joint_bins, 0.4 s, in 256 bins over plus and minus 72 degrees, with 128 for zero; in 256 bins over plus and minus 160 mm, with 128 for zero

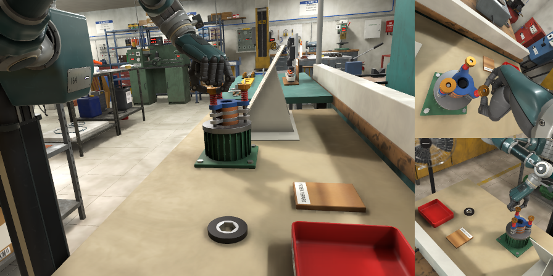R joints 115 38 -106 128 73 -96 119, 456 -93 167, -1 0 -100, 85 -52 -1, 10, tips 12 30 107, 17 65 108, 6 44 63, -10 42 56, -22 41 51. Torso joints 611. Base. Camera 484 -772 264, -6 96 -28, 100 5 -7

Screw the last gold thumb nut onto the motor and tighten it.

128 134 129 131 124 136 113 49 128 120 129 127 135 128 128 128 132 127 128 130 129 128 129 128 128 128 128
